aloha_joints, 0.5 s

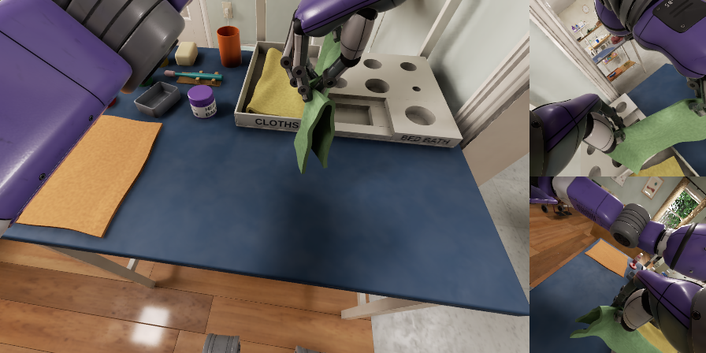R joints 124 39 -67 108 105 -76 -14, 468 -21 166, 0 0 -100, 9 100 0, 0, tips 12 46 121, 23 57 126, 4 62 125, -13 53 122. L joints 124 1 -50 42 89 -94 -54, 622 -55 167, 0 -1 -100, 9 100 -1, 0, tips 20 -48 121, 26 -61 126, 4 -61 125, -13 -56 122. Torso joints 264. Base. Head 8 56. Camera 198 10 353, 55 8 -83, 14 -99 0
[2.169, 0.012, -0.864, 0.726, 1.551, -1.637, -0.946, 0.00, 0.020, -0.048, 0.121, 0.026, -0.061, 0.126, 0.004, -0.061, 0.125, -0.013, -0.056, 0.122, 2.169, 0.677, -1.166, 1.884, 1.830, -1.320, -0.251, 0.00, 0.012, 0.046, 0.121, 0.023, 0.057, 0.126, 0.004, 0.062, 0.125, -0.013, 0.053, 0.122, 0.264, 0.000, 0.000, 0.000, 0.138, 0.978]

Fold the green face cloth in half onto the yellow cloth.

[2.212, -0.061, -0.867, 0.582, 1.540, -1.621, -1.019, 0.00, 0.019, -0.071, 0.108, 0.020, -0.040, 0.117, 0.005, -0.053, 0.122, -0.013, -0.056, 0.122, 2.162, 0.696, -1.158, 1.864, 1.837, -1.330, -0.281, 0.00, 0.019, 0.071, 0.108, 0.019, 0.035, 0.116, 0.005, 0.051, 0.121, -0.013, 0.053, 0.122, 0.264, 0.000, 0.000, 0.000, 0.138, 0.975]
